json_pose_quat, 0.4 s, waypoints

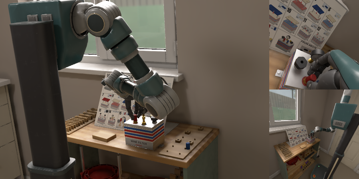R 411 -104 148, 2 0 -100, 90 -43 2, 9, tips 15 33 125, 25 57 126, 6 58 125, -10 42 59, -21 41 54. Base. Camera -971 -699 701, 89 38 -27, 37 -93 -7
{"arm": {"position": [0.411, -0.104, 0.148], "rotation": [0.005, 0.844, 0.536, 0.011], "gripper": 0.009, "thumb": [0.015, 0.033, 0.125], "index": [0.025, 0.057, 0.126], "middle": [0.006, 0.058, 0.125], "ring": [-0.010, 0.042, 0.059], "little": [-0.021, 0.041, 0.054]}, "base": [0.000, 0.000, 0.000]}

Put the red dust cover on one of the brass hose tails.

{"arm": {"position": [0.411, -0.104, 0.151], "gripper": 0.016, "thumb": [0.015, 0.029, 0.125], "index": [0.025, 0.060, 0.126], "middle": [0.006, 0.062, 0.125], "little": [-0.022, 0.040, 0.053]}, "base": [0.000, 0.000, 0.001]}
